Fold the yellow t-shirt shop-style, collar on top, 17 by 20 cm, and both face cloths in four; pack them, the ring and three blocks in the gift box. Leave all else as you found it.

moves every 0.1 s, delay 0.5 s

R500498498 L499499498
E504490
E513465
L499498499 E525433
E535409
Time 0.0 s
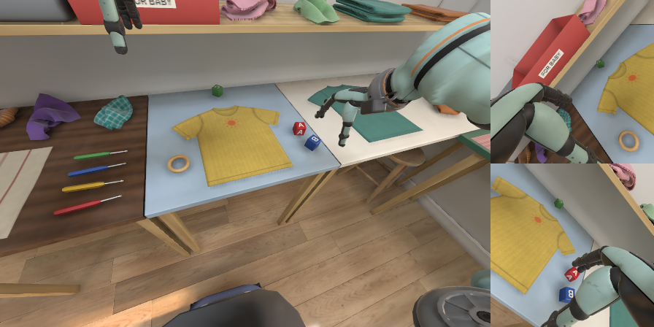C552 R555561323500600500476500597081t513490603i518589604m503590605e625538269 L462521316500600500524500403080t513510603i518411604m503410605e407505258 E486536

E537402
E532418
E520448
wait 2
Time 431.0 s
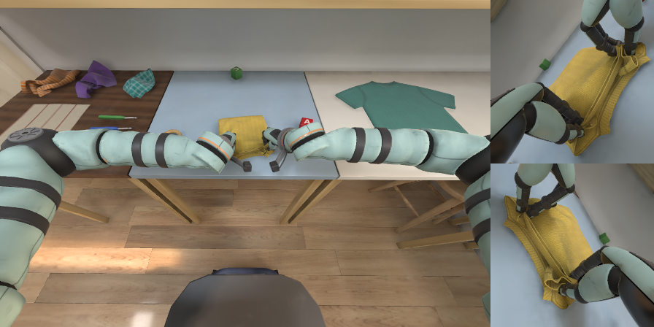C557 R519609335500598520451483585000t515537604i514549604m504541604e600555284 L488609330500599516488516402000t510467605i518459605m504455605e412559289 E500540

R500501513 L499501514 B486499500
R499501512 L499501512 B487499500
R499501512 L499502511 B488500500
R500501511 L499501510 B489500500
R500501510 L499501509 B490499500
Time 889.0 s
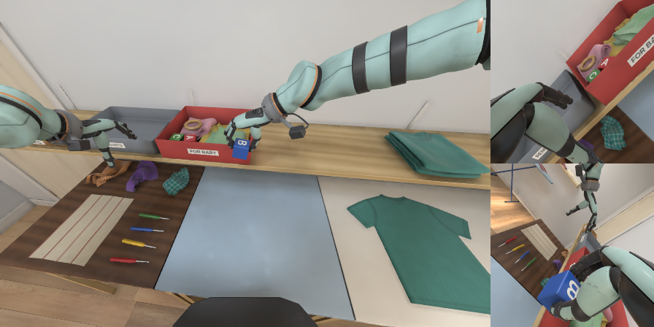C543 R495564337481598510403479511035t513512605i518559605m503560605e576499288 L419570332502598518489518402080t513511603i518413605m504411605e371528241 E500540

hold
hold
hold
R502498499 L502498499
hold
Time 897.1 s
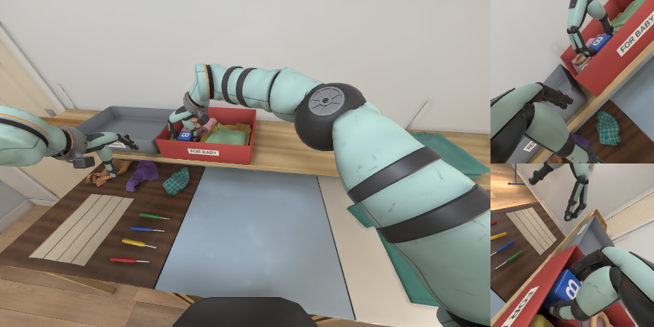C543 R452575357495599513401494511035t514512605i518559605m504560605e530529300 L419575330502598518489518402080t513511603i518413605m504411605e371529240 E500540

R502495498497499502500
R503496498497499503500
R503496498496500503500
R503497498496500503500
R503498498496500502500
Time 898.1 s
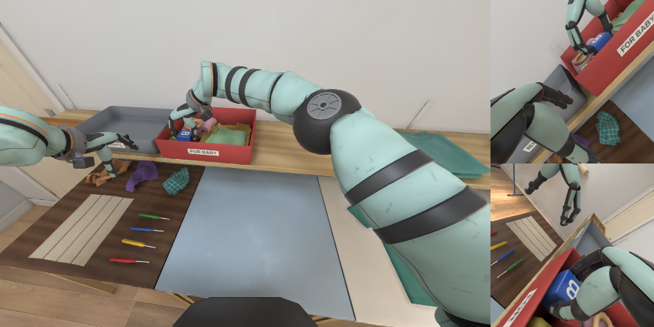C543 R452574356490599505401490511035t514512605i518559605m504560605e530531300 L419575329502598517489518402080t513511603i518413605m504411605e371529240 E500540

hold
R502499497
R502501497
R502502497
R501503497
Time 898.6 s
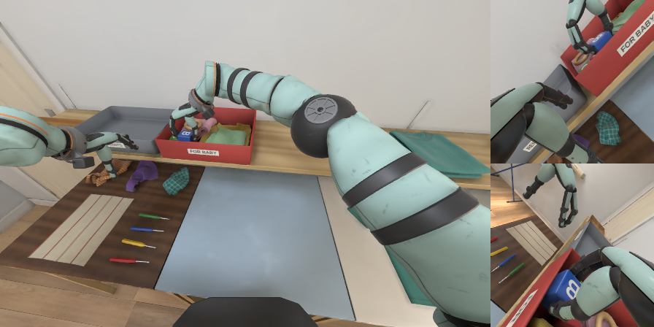C543 R453574356488599501401488511035t514512605i518559605m504560605e529533301 L419575329502598517489518402080t513511603i518413605m504411605e371529240 E500540

R501503497
R502503498501500500500
R502502498
R502502497
R502503497
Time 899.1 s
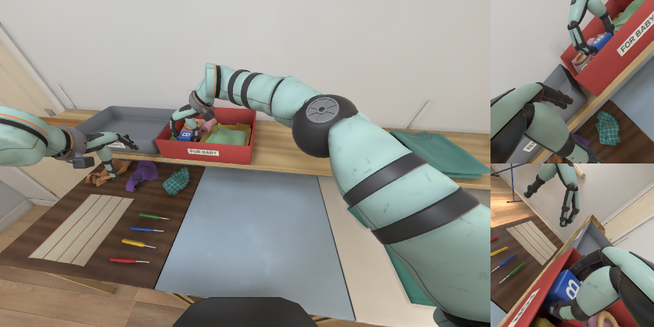C543 R453575356488599501401488511035t514512605i518559605m504560605e530533301 L419575329502598517489518402080t513511603i518413605m504411605e371529240 E500540

R502503498
R501503498
R501503498
R502503497
R502503497
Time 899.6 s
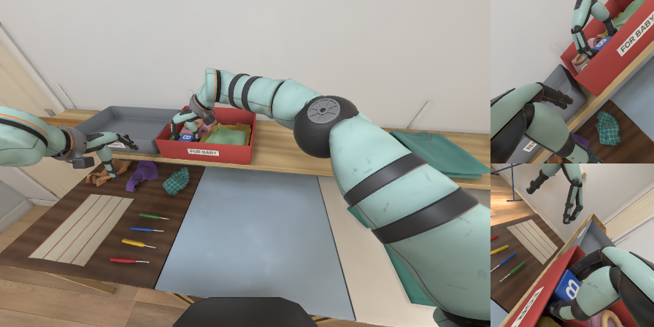C543 R453577356488599502401488511035t514512605i518559605m504560605e531534301 L419575329502598517489518402080t513511603i518413605m504411605e371529240 E500540

R502502498
R502503498
R502503497
R501502497
R501502498t500521495m500493498
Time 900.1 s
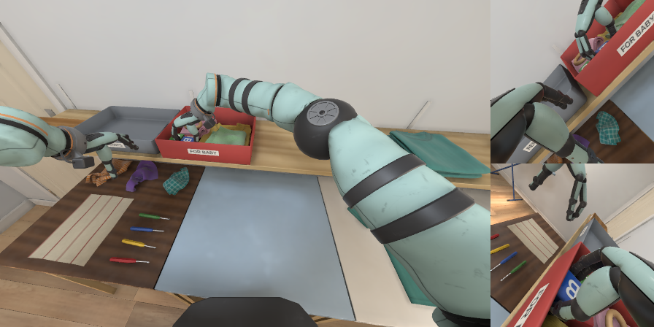C543 R453580356488599502401488511035t514512605i518559605m504560605e531535302 L419575329502598517489518402080t513511603i518413605m504411605e371529240 E500540

R501503498
R502503498
R502503498
R502503498i499486496
R502503498
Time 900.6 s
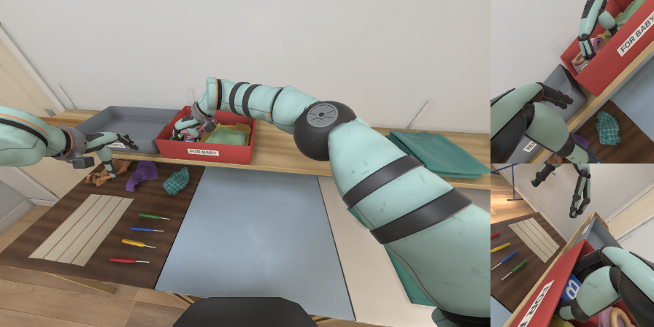C543 R452583356488599502401488511035t514512605i518559605m504560605e531536302 L419575329502598517489518402080t513511603i518413605m504411605e371529240 E500540

R502504498
R502498499
hold
R501499499
hold
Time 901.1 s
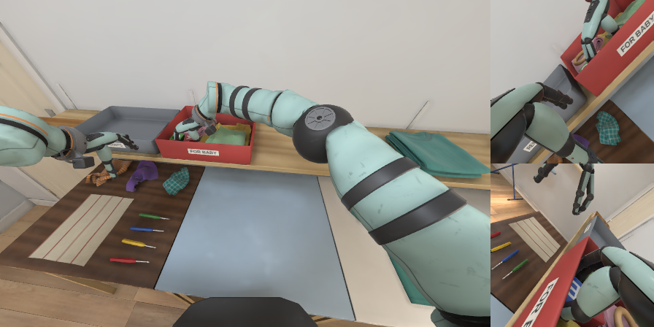C543 R453584356488599502401488511035t513513604i518559605m504560605e531537303 L419575329502598518489518402080t513511603i518413605m504411605e371529240 E500540

hold
hold
Rt502520496i499487497m500493498
Rt501513499i499494499m500498500
Rt501503500i500504500m500505500
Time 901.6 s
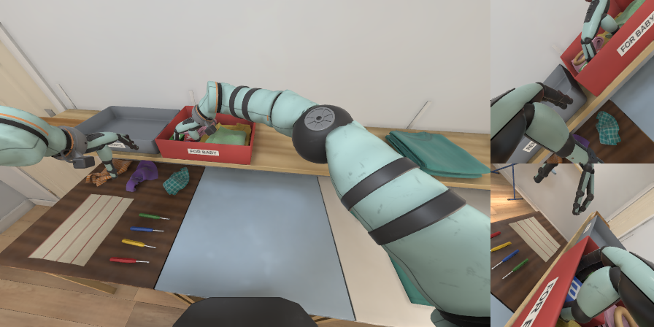C543 R452584356488599502401488511035t512513604i518559605m504560605e531537302 L419575329502598517489518402080t513511603i518413605m504411605e371529240 E500540

Rt500498500i500509500m500508500
Rt500497500i500509500m500508500
Rt500496500i500507500
Rt500498500i500502500m500502500
hold
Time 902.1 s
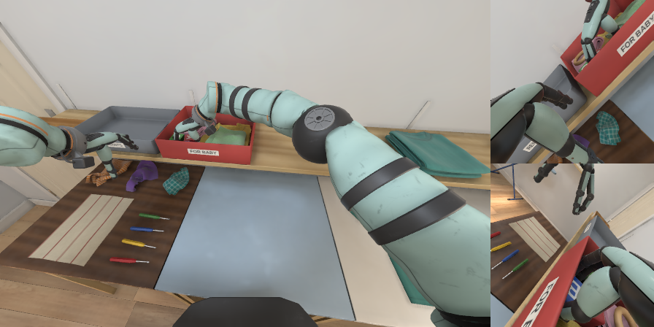C543 R452584356488599502401488511036t512513604i517561606m504562605e531537302 L419575329502598517489518402080t513511603i518413605m504411605e371529240 E500540

Rm500499500
Ri500499500
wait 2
R502494498
R502490498
R502485498
R503480498500500501500
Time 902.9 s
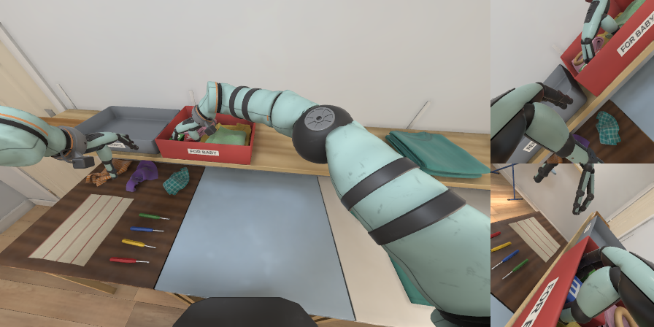C543 R452584356488599502401488511046t512510604i518569606m504569605e531537302 L419575329502598517489518402080t513511603i518413605m504411605e371529240 E500540

R503477499
R504477498500500502500
R505476498500501502500
R506475498500502502500
R507477498500503502500
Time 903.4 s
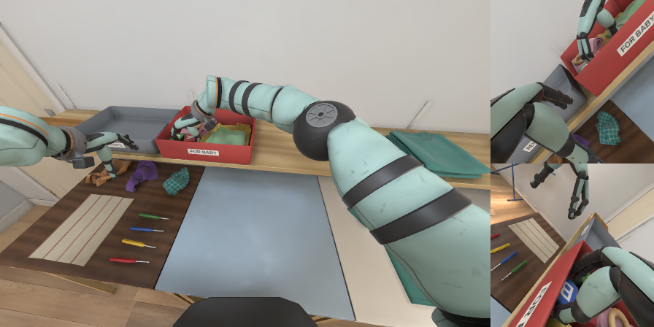C543 R453579356487599502401487511046t512510604i518569606m504568605e531534302 L419575329502598517489518402080t513511603i518413605m504411605e371529240 E500540

R509479498501503501500
R511481498500504500500
R514482497499505500500
R517483497500505499500
R519484498500505499500
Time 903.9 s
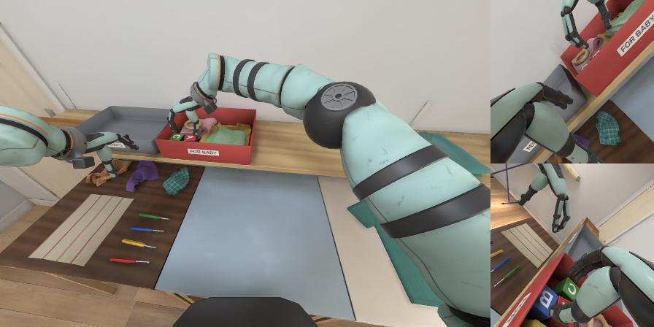C543 R454568356484599502402484513046t512510604i518569606m504568605e534529301 L419575329502598517489518402080t513511603i518413605m504411605e371529240 E500540

R521486498500504499500
R521488497499504499500
R517491498499503499500
R513494498500502499500
R507497498
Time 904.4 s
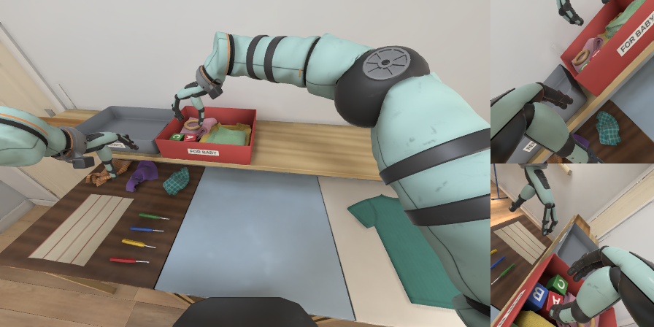C543 R462558356485599504404485522046t512510604i518569606m504568605e544518300 L419575329502598517489518402080t513511603i518413605m504411605e371529240 E500540

hold
hold
hold
R507497497500501500500t500497500i500502500m500503500
R513495495500503500500t500492500i500508500m500509500
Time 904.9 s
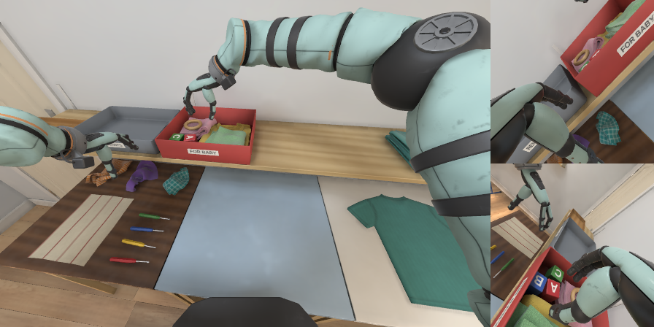C543 R469554356487599504405486527046t512510604i518569606m504568605e550513299 L419575329502598517489518402080t513511603i518413605m504411605e370529240 E500540

R519492493500504500500t500486500i500514500m500514500
R524491491499505499500t500484500i500514500m500517500
R527491490499506499500t500486499i500511499m500514500
R529492490499506499500i500507499
R530494489499506499500i500504499
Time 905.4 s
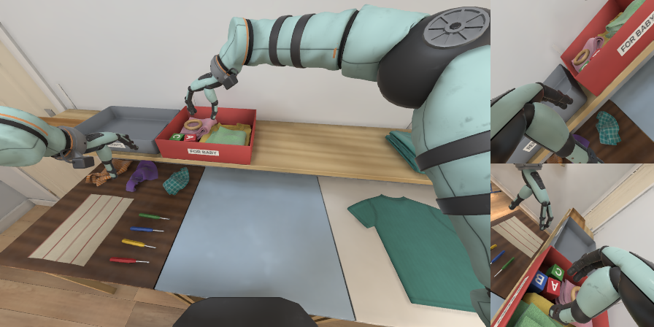C543 R472553355487599504405486529051t512508604i518571606m503571605e553511298 L419575329502598517489518402080t513511603i518413605m504411605e371529240 E500540

R530495489500506499500
R530496488500506499500
R529496487499505499500
R527497488499504499500
R525498489499504499500
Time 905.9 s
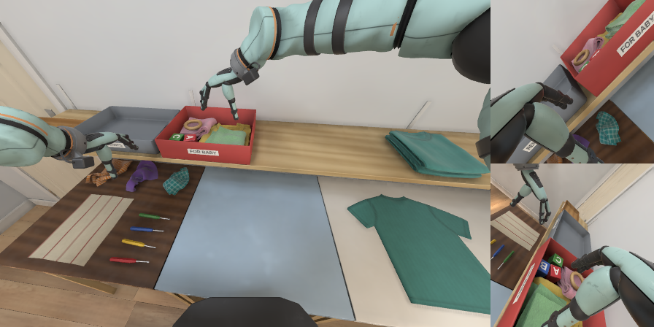C543 R484550351488599504408488538081t512490603i518587605m503589606e564504293 L419575329502598517489518402080t513511603i518413605m504411605e370529240 E500540

R520498491499503499500
R514498493499502499500
R508498496
hold
hold
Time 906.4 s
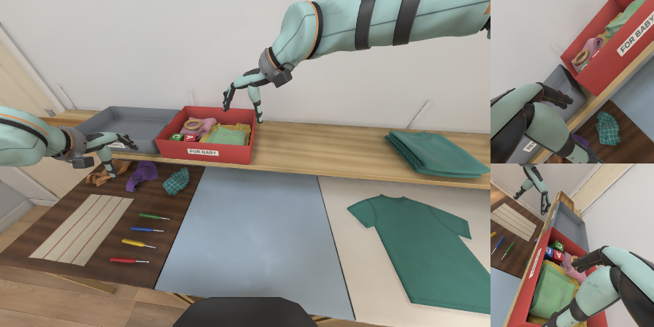C543 R500549345490599505413489548081t512490603i518588605m503590606e579496284 L418575330502598517489518402080t513511603i518413605m504411605e370529240 E500540

hold
hold
hold
R501499499
hold
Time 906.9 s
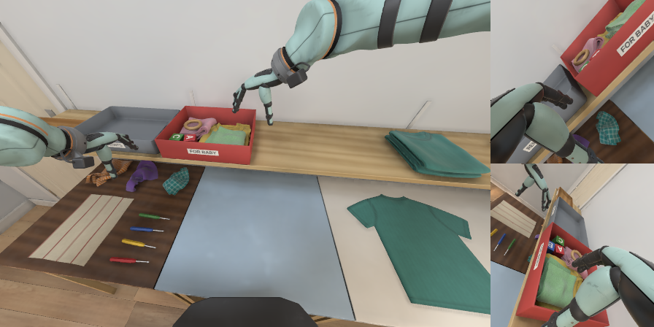C543 R504549343491599505414490550081t512489603i518588605m503590606e581495281 L418575330502598517489518402080t513511603i518413605m504411605e370529240 E500540

hold
R505499495501501500500
R510501489501501501500
R515503483
R519506479500501501500
R520509478501502501500
R520511478501502501500
R518512478501501501500
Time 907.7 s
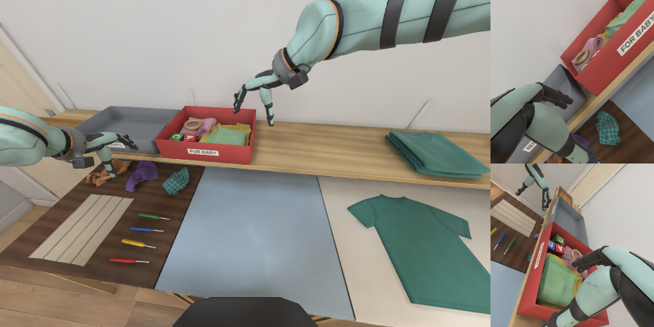C543 R506550341491599506414489550081t512489603i518588605m503590606e584494279 L418576330502598517489518402080t513511603i518413605m504411605e370529240 E500540

R517514479
R516516481500500501500
R514518482
R513520482500499500500
R513522483
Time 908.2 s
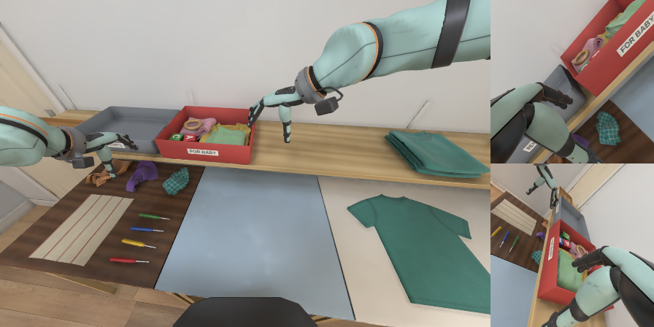C543 R515555330488599508416486552081t512489603i518588605m503590606e593493271 L418575330502598517489518402080t513511603i518413605m504411605e370529240 E500540

R512525484500499501500
R510527485500498501500
R509527487
R508525489500499501500
R505519491
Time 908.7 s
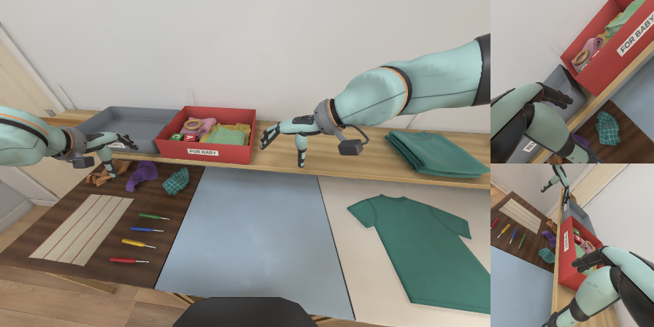C543 R522565322487599509416484552081t512489603i518588605m503590606e599494266 L418575330502598517489518402080t513511603i518413605m504411605e370529240 E500540

R503514494
R502507497
hold
R501499498501500500500
hold
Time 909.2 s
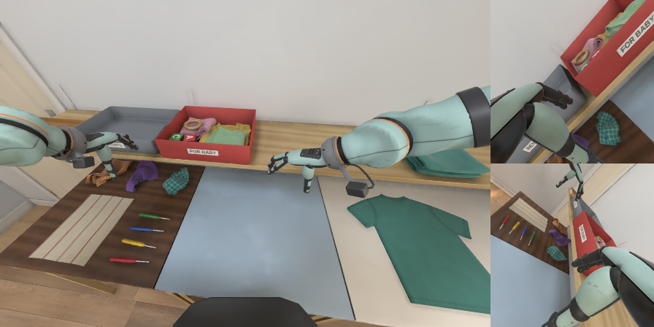C543 R527580315485598509415482550081t512489603i518588605m503590606e601496267 L418575330502598517489518402080t513511603i518413605m504411605e370529240 E500540

R500498499
hold
hold
hold
hold
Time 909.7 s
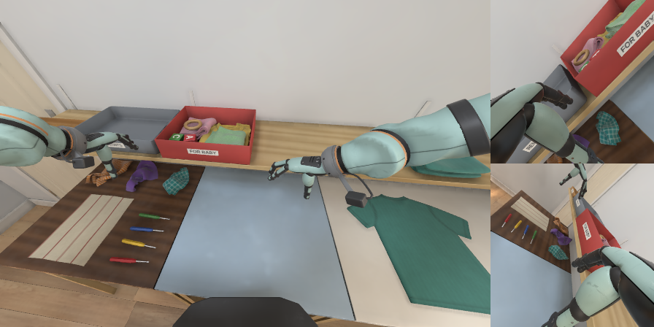C543 R528583314485598509415482550081t512489603i518588605m503590606e600496269 L418575330502598517489518402080t513511603i518413605m504411605e370529240 E500540

hold
hold
hold
hold
hold
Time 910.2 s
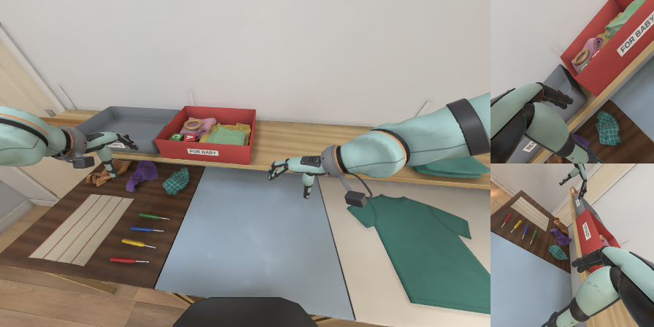C543 R527583315485598509415482550081t512489603i518588605m503590606e599496269 L418575330502598517489518402080t513511603i518413605m504411605e370529240 E500540

hold
hold
hold
hold
hold
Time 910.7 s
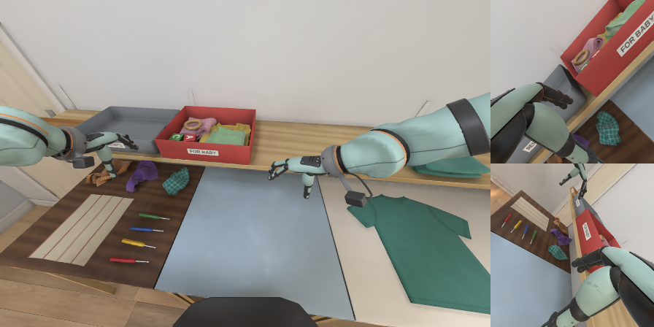C543 R527583315485598509415482550081t512489603i518588605m503590606e599496269 L418575330502598517489518402080t513511603i518413605m504411605e370529240 E500540

done
